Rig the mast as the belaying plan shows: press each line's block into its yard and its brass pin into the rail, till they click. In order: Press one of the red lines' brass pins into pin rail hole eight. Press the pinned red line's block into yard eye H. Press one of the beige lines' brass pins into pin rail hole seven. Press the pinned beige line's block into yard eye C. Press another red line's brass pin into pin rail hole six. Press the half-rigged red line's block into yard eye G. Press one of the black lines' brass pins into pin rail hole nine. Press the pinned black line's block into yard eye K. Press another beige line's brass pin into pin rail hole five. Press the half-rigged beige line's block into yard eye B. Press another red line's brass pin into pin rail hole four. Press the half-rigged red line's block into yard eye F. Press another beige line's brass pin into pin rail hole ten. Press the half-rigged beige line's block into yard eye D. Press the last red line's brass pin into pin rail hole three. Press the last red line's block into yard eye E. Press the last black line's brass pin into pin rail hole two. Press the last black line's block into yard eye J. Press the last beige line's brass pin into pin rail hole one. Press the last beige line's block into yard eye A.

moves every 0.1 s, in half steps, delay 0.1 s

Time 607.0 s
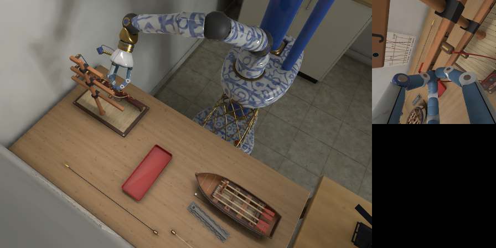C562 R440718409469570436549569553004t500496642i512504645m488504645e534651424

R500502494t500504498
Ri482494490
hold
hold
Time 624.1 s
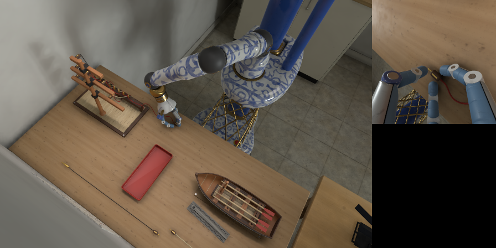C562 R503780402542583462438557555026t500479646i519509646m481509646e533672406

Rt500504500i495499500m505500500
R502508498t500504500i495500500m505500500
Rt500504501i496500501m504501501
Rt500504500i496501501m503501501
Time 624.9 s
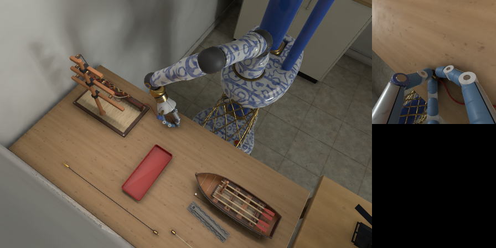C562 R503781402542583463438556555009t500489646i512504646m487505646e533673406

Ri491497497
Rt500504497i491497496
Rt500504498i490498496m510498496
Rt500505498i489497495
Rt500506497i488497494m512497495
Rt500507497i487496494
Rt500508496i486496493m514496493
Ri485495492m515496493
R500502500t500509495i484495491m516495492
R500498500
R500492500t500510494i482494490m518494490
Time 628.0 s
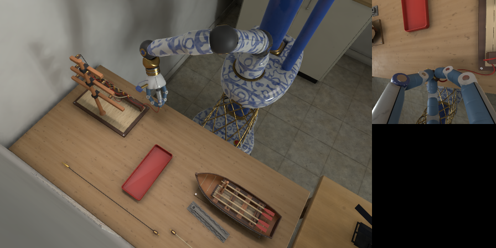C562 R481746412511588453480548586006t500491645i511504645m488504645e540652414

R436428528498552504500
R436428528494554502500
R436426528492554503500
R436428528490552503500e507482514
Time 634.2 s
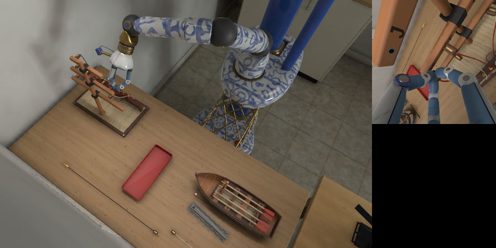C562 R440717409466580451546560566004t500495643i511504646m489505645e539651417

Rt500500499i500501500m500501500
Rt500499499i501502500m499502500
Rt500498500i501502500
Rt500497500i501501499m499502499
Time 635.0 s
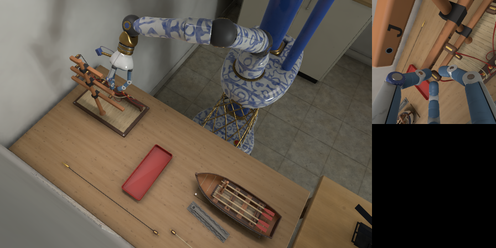C562 R440717409466580451546560566022t500484645i517509646m482511646e539651417

hold
R502500506t500498501
R507500512
R513500519
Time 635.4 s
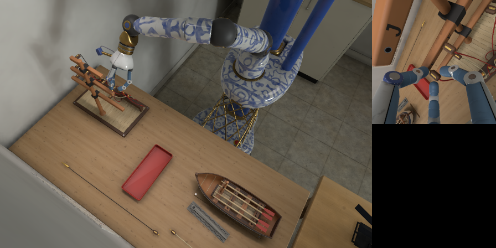C562 R441717410466580451546560566024t500481646i517510646m482510646e539651418

R518500525496502502500
R518502525484504507500
R516506523471508510500
R513510519459510513500e494484528
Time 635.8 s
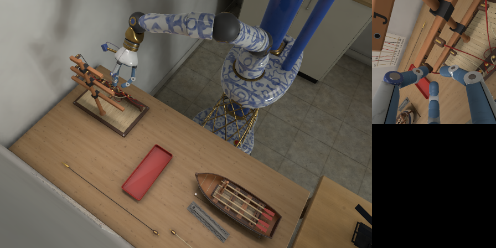C562 R444718414461573444545569557024t500480647i517510646m482510646e541646421

R511510517453510515500e484494533
R511510515449510515500e474502538
R509512515447510516500e464514538
R509512515447508516500e454526537
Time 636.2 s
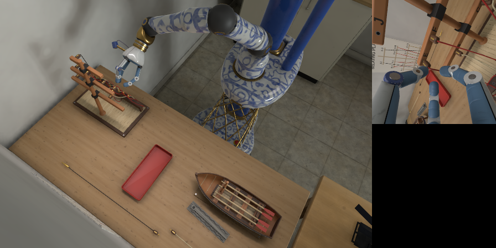C562 R446719417449544426539588525024t500480647i517510646m482510646e536646428

R507512512447506514500t500503500i498499500m502499500e448536536
R505510508449504513500t500505500i496498500m504498500e448542534
R500508504455502511500t500505500m504498500e452546529
R498504500466500508500t500505500i496498500m504498500
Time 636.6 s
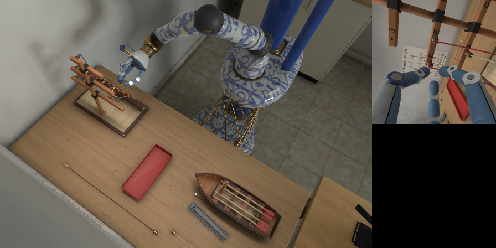C562 R447720418444511418531595491017t500485647i515508646m485509646e526654435

R498502496478500505500t500505500i496498500m504498500
R500500496488500505500t500505500i496498500m504497500
Rt500505500i496498500m504497500
Rt500505500i496498500m504497500
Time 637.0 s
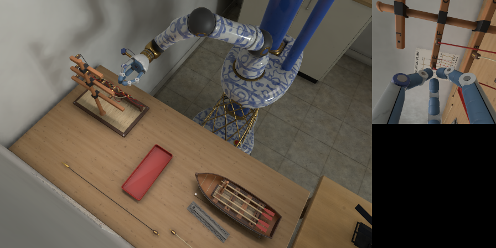C562 R446720418444500417528594481006t500491647i510506646m490506647e523658437

Rt500505500i496498500m504498500
Ri496497500m505498500
R495500492500498498500i496497500m505497500
R491500485t500504498i497498498m503498498
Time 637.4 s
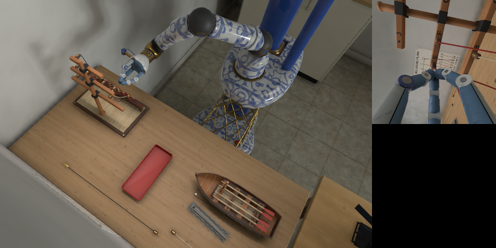C562 R446720417444500417529594481000t500494648i508505648m493505648e523658436

R489498479500498498500t500506497i494496496m506496496
R486498477
R487498479i495496497
R489500479t500512494i488492493m513492492
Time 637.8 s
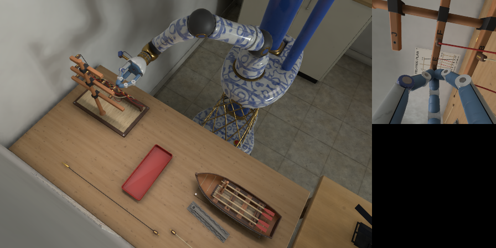C562 R443720413445501416530594481000t500494647i507505647m493505647e523658435

R489500479t500525484i473484478m528483477
R486502473t500534473i463478460m538477459
R484502469t500534471i462477457m539476456
R484502467t500533472i463476458e501508484
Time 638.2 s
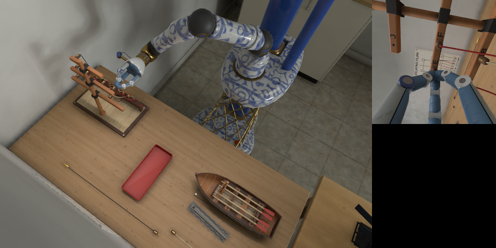C562 R442720412444501417529594481000t500497646i505505646m495506647e523659435

R484502467
Rt500533473m538475457
hold
R484502467500498500500
Rt500532473i463476459
R486504469t500524482i471481472m530480470
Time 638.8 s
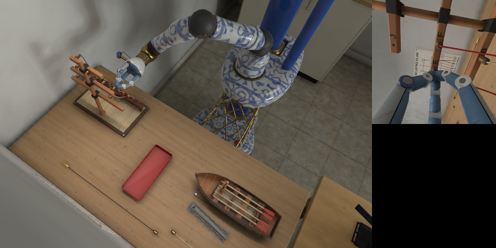C562 R442720412444501417530594481000t500497646i505505646m495506646e523659434

R488504475t500505494i490491491m511491490
R495502482t500491500i505500500m495500499
R502502494t500490502i507502502m493502501
R511500509t500490503
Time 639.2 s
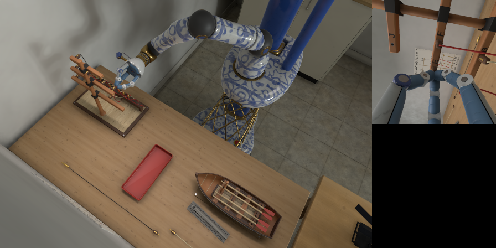C562 R443720411445501416530594482003t500490645i506504643m491505646e523659434

R518500523t500496501i508504504
R520500527
R516498523i501501500
Ri499500500
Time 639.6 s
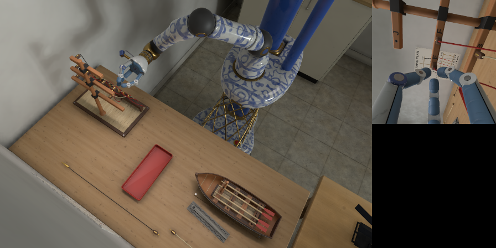C562 R446720416445501417530594481013t500486646i513508647m488507647e523658437

R502500504
hold
hold
hold
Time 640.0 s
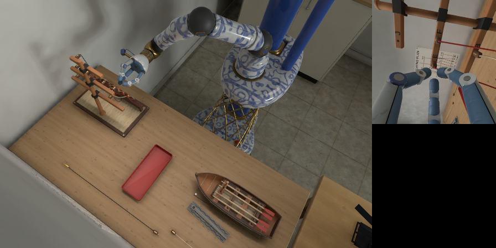C562 R447720417445501416530594481012t500486646i512507647m488507647e523658437

hold
hold
hold
hold
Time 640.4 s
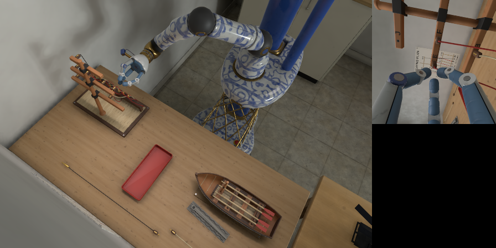C562 R447720417445501416530594481012t500486646i512507647m488507647e523658437

hold
Ri499499499m501499500
Rt500504500i495497499m504497500
Ri495497500
Rt500504500m505497500
Rt500504500i496497500m505497500
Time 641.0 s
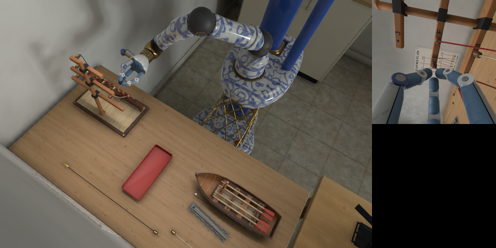C562 R446720417445501416530594481004t500489646i508505647m491505647e523658437

Rt500504501i496497500m505497500
Rt500505500
R498500496t500503498i495497497m505497497
R493500488t500505497i492496496m508496496
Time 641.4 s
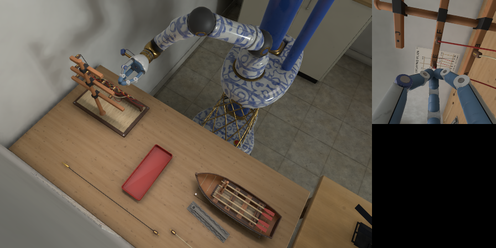C562 R446720417445501416530594481000t500492648i507504648m493504648e523658437

R489500481t500506497
R487500479t500506498e503504486
R487500479i493496496e503504484
R489498481
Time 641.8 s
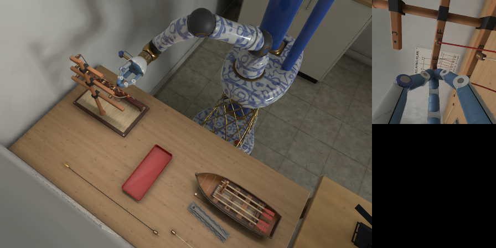C562 R444721413445501416530594482000t500493647i506504648m494503648e523659435

R489498483t500512493i484491489m517490489
R486498477t500513493i483490489m518490488
R484500471t500509495i489493494m513493492
R484500475i489493494m515493492
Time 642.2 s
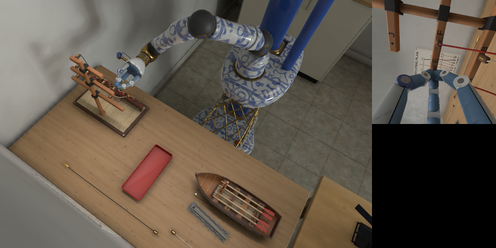C562 R443720411445501417530594482000t500493647i504503646m493502648e523659434

R482502475t500511494i488492493m516493490
Ri487492492m518492490
Rt500512493i486491491m519491489
Rt500513493m520491488
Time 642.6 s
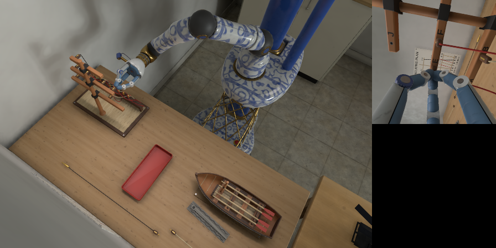C562 R443720411445501417530594481000t500493647i503503645m492502648e523659434

Rt500514492i485490490m521490487
Rt500515492i484490489m522490486
Rt500516491i483489488m523489485
Ri482489487m524489484
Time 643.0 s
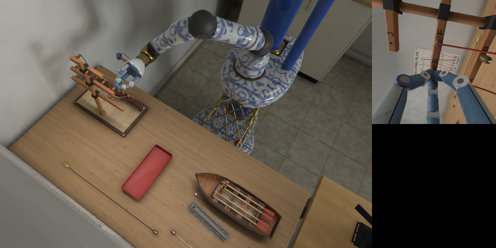C562 R443720411445501416530594481000t500493647i503502645m493502647e523659434

Rt500517490i481488486
R484500475t500515492i484490489m522490486
R487500479t500505496i495496496m511497493
R489500483t500496499i506502500m499503498
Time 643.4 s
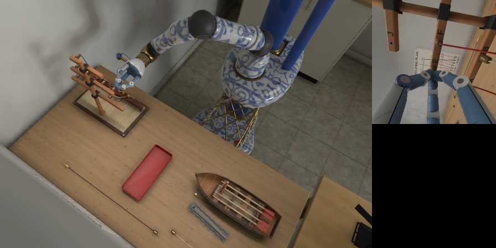C562 R443720411445501416530594481000t500493647i503503645m493502647e523659434

R495500490t500493500i509504502m495505500
R504500504t500493501i510505503m495506501
R513500519t500495501i511506505
R522500535t500498500i510505504m499501500e501494508
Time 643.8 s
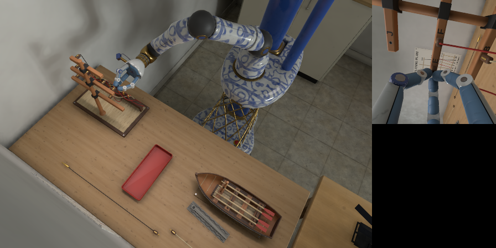C562 R443720411445501416530594482010t500486647i509506645m488507647e523658435

R529498544t500501500i502501501e501494510
R533498550504502502500i499499500e503490514
R538500556510502503500i497499499e507484514
R540500555520504507500i498499499e514476505
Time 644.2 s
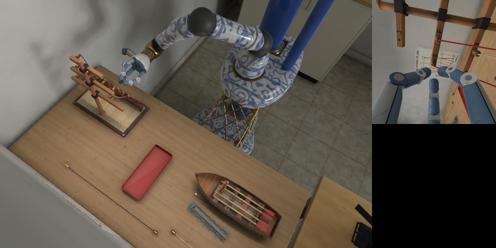C562 R449720421444502417529594483014t500486647i514508647m488507647e524656437

R543500547533508510500e528466492
R544502527545508511500e544456473
R546502505553508513500e563448456
R547506477559508514500e582444440
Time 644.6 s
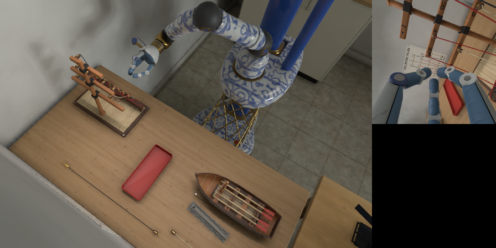C562 R458721430439519423522597507012t500486647i512507647m488507647e532647433

R549512455561506512500e602442433
R550514441563502510500e616446438
R550512439563500508500e625452446
R550514437563498506500
